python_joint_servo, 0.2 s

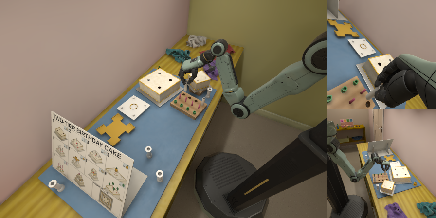R joints -23 15 130 19 -108 -18, 487 262 183, 4 3 -100, 60 80 4, 6, tips 19 45 148, 31 68 150, 8 71 149, -14 51 68. Torso joints 618. Base. Camera -168 654 790, 62 -23 -75, -35 -94 -1
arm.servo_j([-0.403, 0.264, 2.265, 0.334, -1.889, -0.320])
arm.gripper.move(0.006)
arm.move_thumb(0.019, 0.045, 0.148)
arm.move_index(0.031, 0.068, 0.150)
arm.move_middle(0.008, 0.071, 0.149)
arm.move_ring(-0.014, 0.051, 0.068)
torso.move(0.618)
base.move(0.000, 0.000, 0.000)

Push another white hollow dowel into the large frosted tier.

arm.servo_j([-0.481, 0.371, 2.171, 0.275, -1.877, -0.260])
arm.gripper.move(0.000)
arm.move_thumb(0.023, 0.074, 0.136)
arm.move_index(0.028, 0.054, 0.144)
arm.move_middle(0.007, 0.057, 0.142)
arm.move_ring(-0.014, 0.052, 0.067)
